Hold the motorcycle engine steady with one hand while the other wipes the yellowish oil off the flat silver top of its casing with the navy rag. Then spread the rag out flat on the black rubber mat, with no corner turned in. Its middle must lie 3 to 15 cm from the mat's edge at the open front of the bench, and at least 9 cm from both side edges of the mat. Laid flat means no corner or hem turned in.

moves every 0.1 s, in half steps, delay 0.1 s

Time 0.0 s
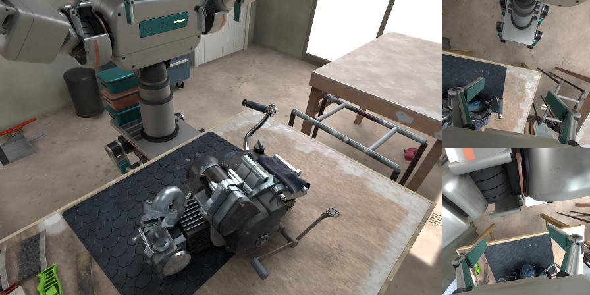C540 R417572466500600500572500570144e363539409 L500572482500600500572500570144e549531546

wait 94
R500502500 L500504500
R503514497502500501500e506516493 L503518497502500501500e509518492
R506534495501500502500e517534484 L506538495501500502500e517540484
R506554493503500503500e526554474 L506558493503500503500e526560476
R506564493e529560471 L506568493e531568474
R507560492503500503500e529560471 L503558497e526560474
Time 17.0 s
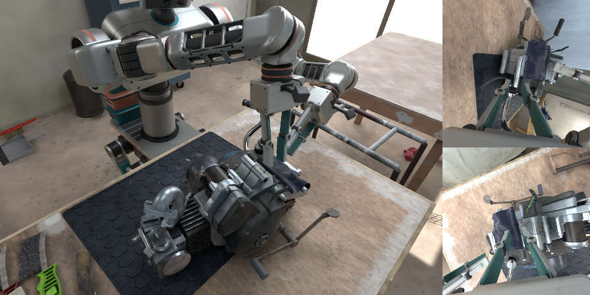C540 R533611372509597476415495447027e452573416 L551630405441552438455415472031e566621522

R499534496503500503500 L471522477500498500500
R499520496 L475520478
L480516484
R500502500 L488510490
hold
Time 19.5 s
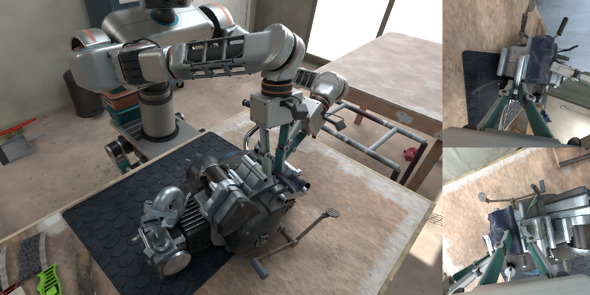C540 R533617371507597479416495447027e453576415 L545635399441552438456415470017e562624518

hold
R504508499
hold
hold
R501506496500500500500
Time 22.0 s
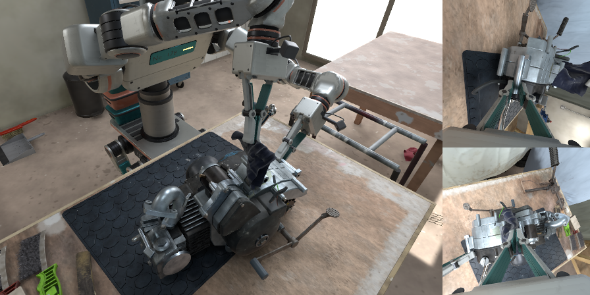C540 R518592367493589455420468449002e445559417 L545635399441552438456415470017e562624518

R500548494
R498540487500500500500
R506528479
R517514472
R522504467
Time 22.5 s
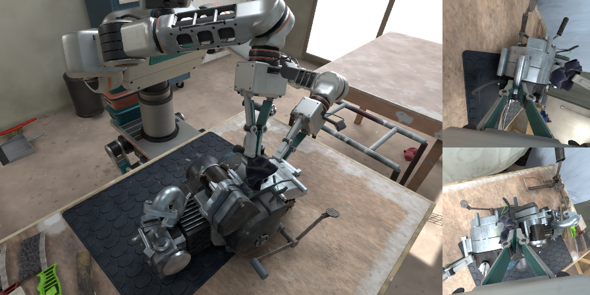C540 R519601366493589454420467449002e444564414 L545635399441552438456415470017e562624518

R519502470
R508500488
R495500509
R484500525
R478500533
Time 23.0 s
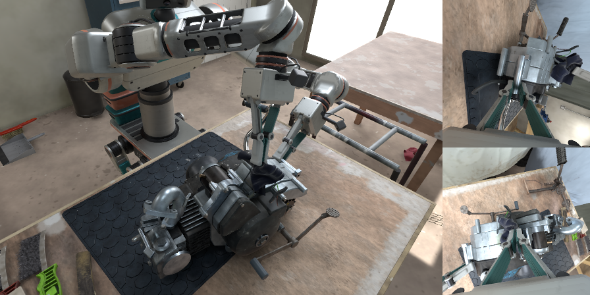C540 R522602362493589454420467449002e449566417 L545635399441552438456415470017e562624518

R477500537
R476502539e463492477
R476502539
R480502534
R489500516
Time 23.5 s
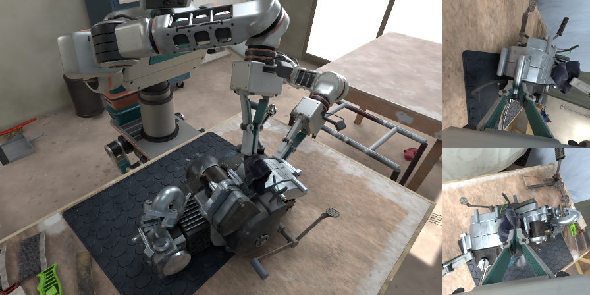C540 R517602370493588454420467449002e440563411 L545635399441552438456415470017e562624518

R503500497
R515502477
R522502467
R525500464
R523500463
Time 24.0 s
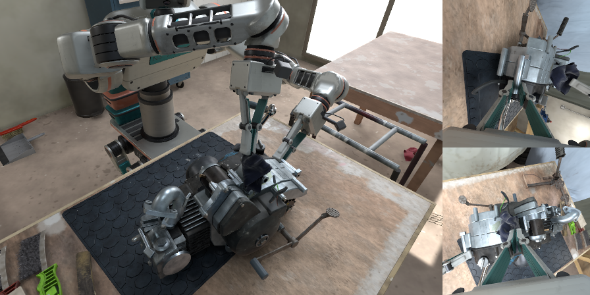C540 R517602369493589455420468449002e441563412 L545635399441552438456415470017e562624518

R522502469499500498500
R520504475501500496500
R519506485512502489500
R518512495524502482500
R518516501533502474500
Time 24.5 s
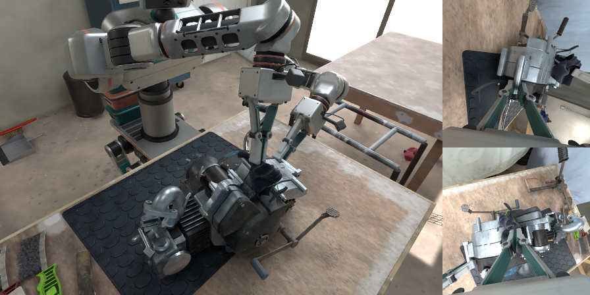C540 R522602363495590457419471449002e448567416 L545635399441552438456415470017e562624518

R518520503533502472500
R516526503528502477500
R511532503519500485500
R501526511
R490516520503500497500
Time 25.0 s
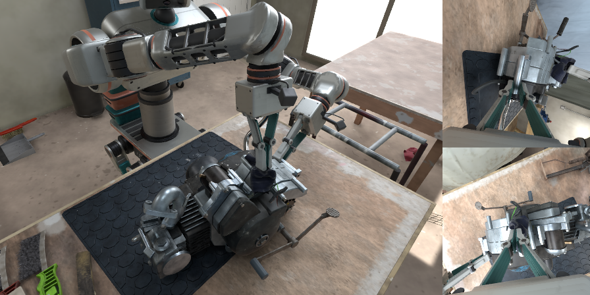C540 R526607363510597477416496446002e447571412 L545635399441552438456415470017e562624518

R481510530
R477510535
R477508535
R480508532
R486508519
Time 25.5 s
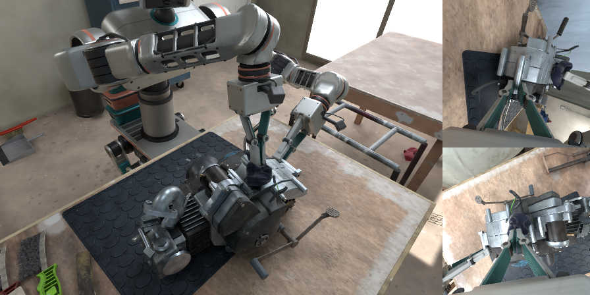C540 R522608369512597478416498446002e437571405 L545635399441552438456415470017e562624518

hold
hold
hold
hold
hold
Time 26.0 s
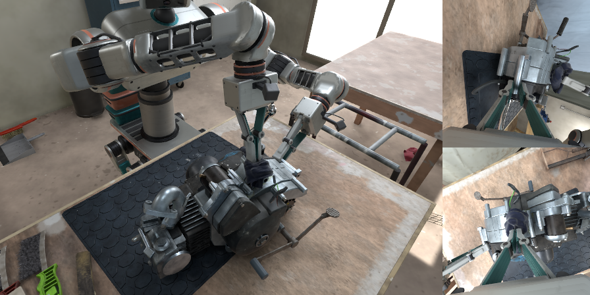C540 R521608371512597478416498446002e435571403 L545635399441552438456415470017e562624518

hold
R508500500503500503500
R518494503505502504500
R534496504507502504500
R543504502506502502500
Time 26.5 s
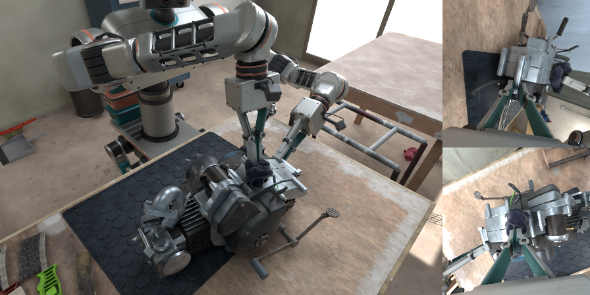C540 R522608372511597480416498446002e438571405 L545635399441552438457415470017e562624518

R534524498504500501500
R521546494
R509556490502500501500
R505554489 L500502500
R511538484502500499500
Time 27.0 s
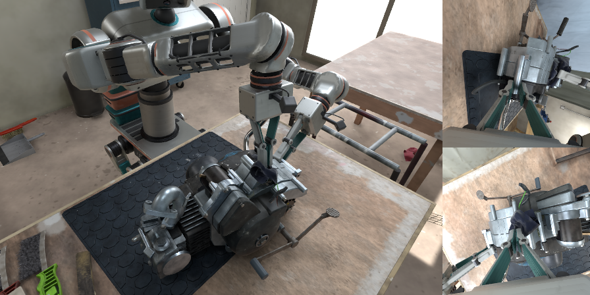C540 R528614371509598483415499447002e446574410 L545635399441552438457415470017e562624518

R511522483
R504514493 L502502501
R494512507
R484512520
R478512531
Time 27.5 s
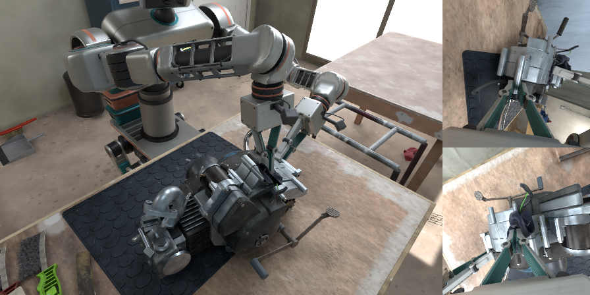C540 R529617370510598484415500447002e447576410 L545635399441552438456415470017e562624518

R478512533
R484512526
R498512506
R512512487
R523512473
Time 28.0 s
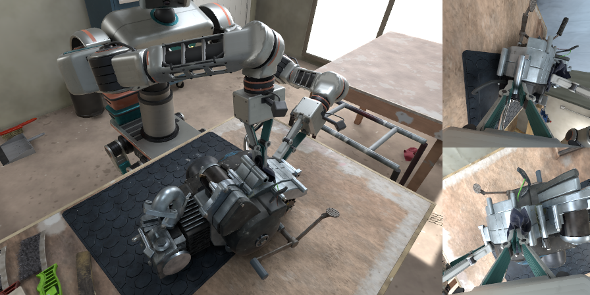C540 R526617375510598483415500447002e440575405 L545635399441552438457415470017e562624518

R529512467
R525512472498500499500
R518512482
R508512502
R501512519
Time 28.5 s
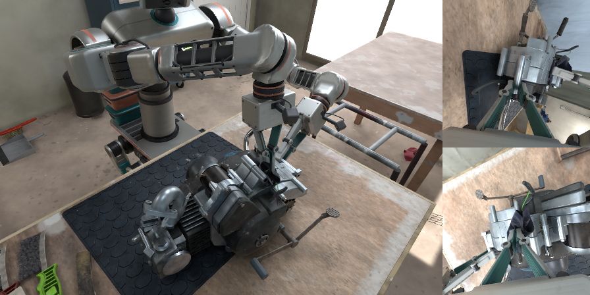C540 R530617371510598485415500447002e448576411 L545635399441552438457415470017e562624518

R496512534
R495512538e478510477
R501514523
R511514503
R523514486502500501500
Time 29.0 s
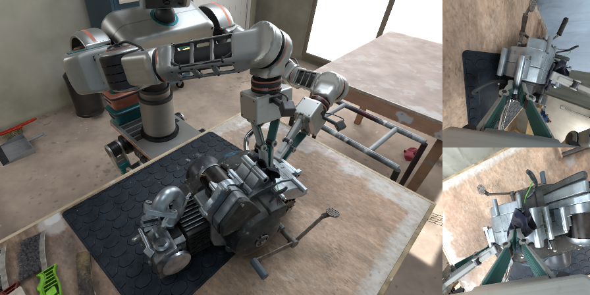C540 R529617376510598483415500447002e445576408 L545635399441552438457415470017e562624518

R533516479498500499500
R538514484496500499500
R540512499494500498500
R544508515495500496500
R546498526493500496500
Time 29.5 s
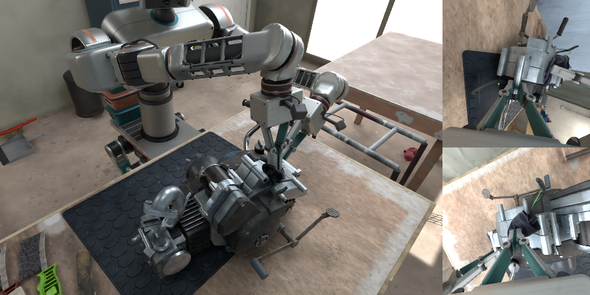C540 R535618374510598483415500447002e453577415 L545635399441552438457415470017e562624518

R540474535493500496500
R531446536491500495500
R511416533493500494500
R493398525493500494500
R478390518495500496500
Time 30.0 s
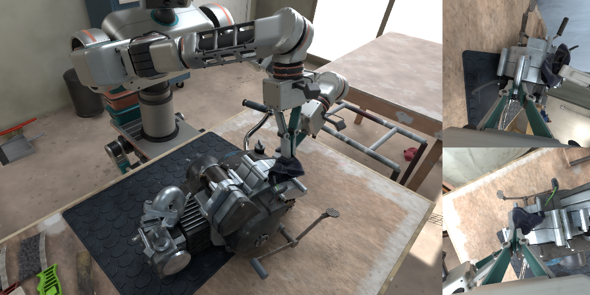C540 R543610380514596477415499447002e458573422 L545635399441552438456415470017e562624518

R471396514495500496500
R476420510
R484446506498500499500
R493474502
hold
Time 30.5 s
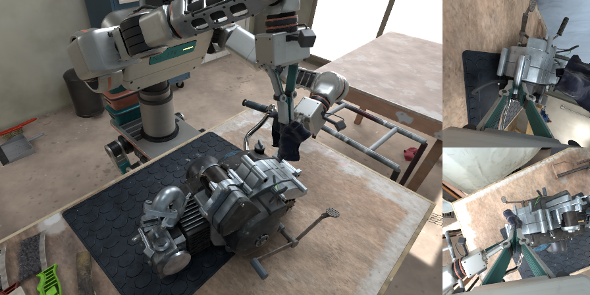C540 R538589383517595474415500447002e454562425 L545635399441552438456415470017e562624518

hold
hold
hold
hold
hold
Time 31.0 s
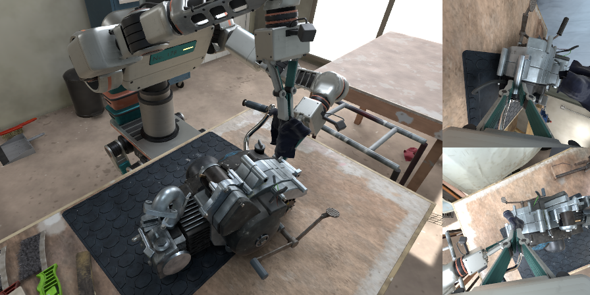C540 R537587384516595473415500447002e455561427 L545635399441552438456415470017e562624518

hold
R502506499
hold
hold
hold
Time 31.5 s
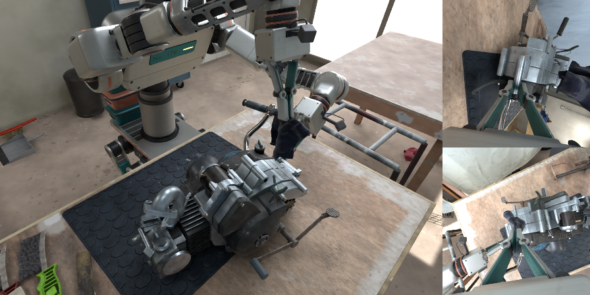C540 R538588383516595473415500447002e455561426 L545635399441552438456415470017e562624518

hold
hold
hold
hold
R500500500
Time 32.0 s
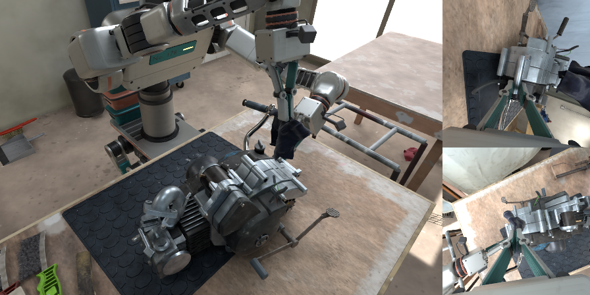C540 R538588383516595473415500447002e455561426 L545635399441552438456415470017e562624518

hold
hold
hold
hold
hold
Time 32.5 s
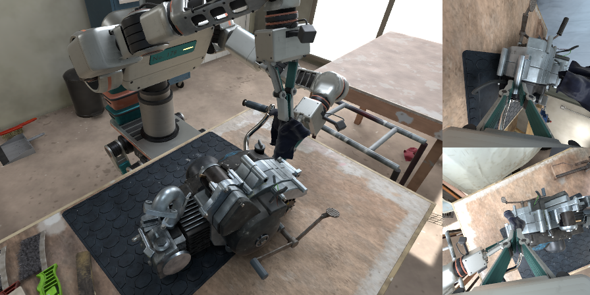C540 R538588384516595473415500447002e455561426 L545635399441552438456415470017e562624518

hold
hold
hold
hold
hold
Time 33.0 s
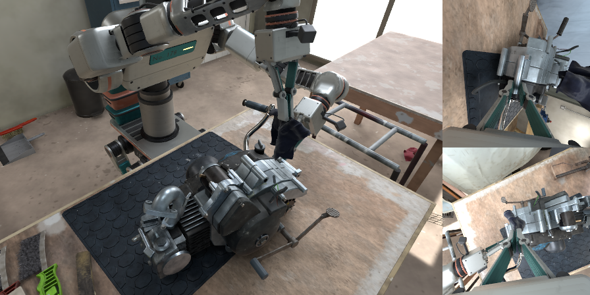C540 R538588383516595473415500447002e455561426 L545635399441552438456415470017e562624518

R492496491498500499500
R480488482497500497500
R457474462495500494500
R436468448495500494500 L500502500
R417472434
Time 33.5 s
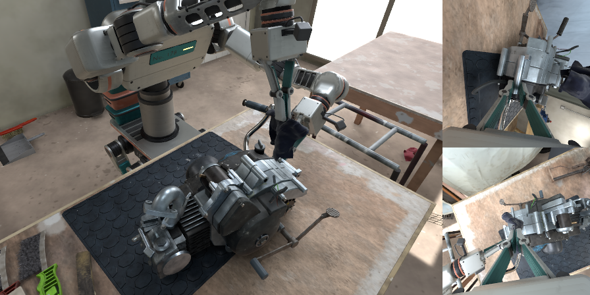C540 R534586381517594471415500447002e450560422 L545635399441552438456415470017e562624518

R410484429499498498500
R420502439
R439516453500500500500e438518450
R464534473 L502502501
R483550487
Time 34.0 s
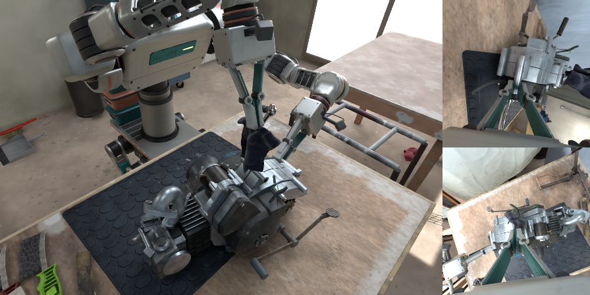C540 R517583367520593470416501446002e431559408 L545635399441552438456415470017e562624518

R495558496
R500560500
R502552501
R500544500
R500526500 L500502500
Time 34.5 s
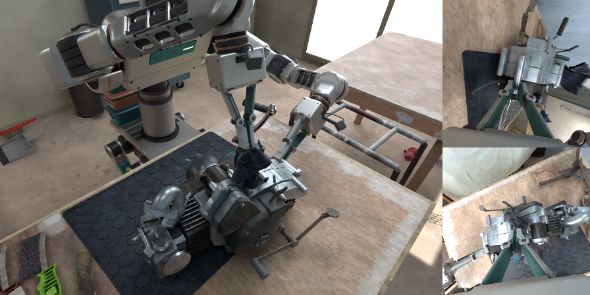C540 R515595365519593470415500447002e426566401 L545635399441552438456415470017e562624518

hold
hold
hold
hold
hold
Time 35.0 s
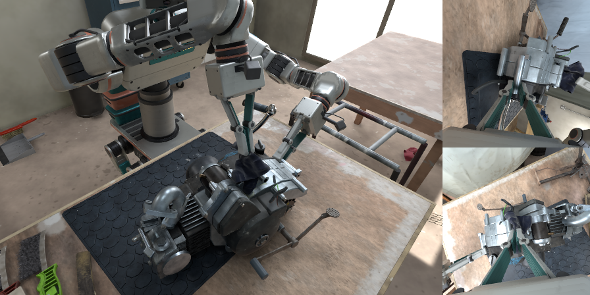C540 R515598365519593470415500447002e425568400 L545635399441552438456415470017e562624518

hold
hold
hold
hold
hold
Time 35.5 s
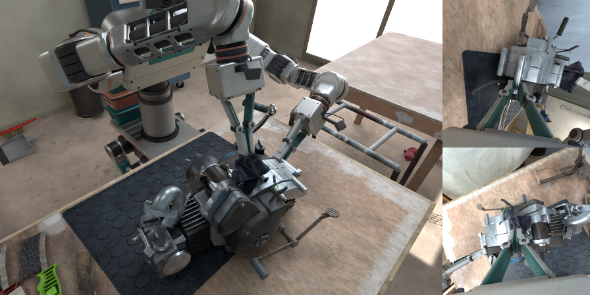C540 R515598365519593470415500447002e425568400 L545635399441552438456415470017e562624518

R499508502
R499514502
R505516491
R513510479
R520506468
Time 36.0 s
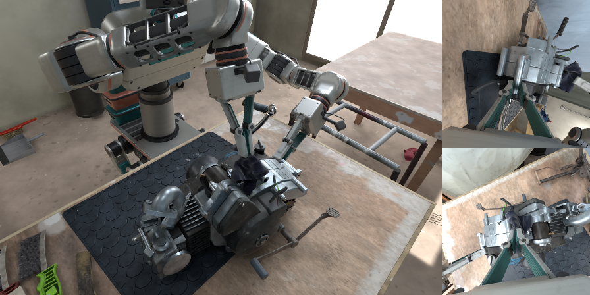C540 R515600365519593470415500447002e425569399 L545635399441552438456415470017e562624518

R523504465
R525502464
R525502464
R523500465
R519500470498500499500
